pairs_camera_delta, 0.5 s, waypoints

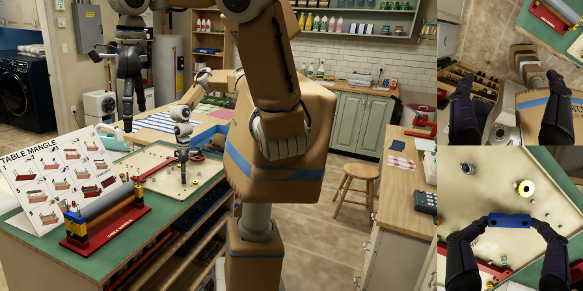R -165 145 1459, -4 92 38, 14 38 -91, 70, tips 0 -45 146, 0 42 147. L -182 -67 686, -4 93 38, -4 -38 92, 126, tips 0 75 146, 0 -74 147. Base. Camera 725, 4 -93 -38

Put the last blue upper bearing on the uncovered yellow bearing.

R: position x=-17 y=-67 z=-49 rotation rx=+0.1 ry=-5.2 rz=-2.1 grip=-15 thumb thumb_x=+0 thumb_y=+18 thumb_z=-2 index index_x=+0 index_y=-26 index_z=-5 | L: position x=+1 y=+0 z=+0 rotation rx=+0.1 ry=+0.0 rz=+0.1 | base forward=+0 left=+0 turn_left=+0.0
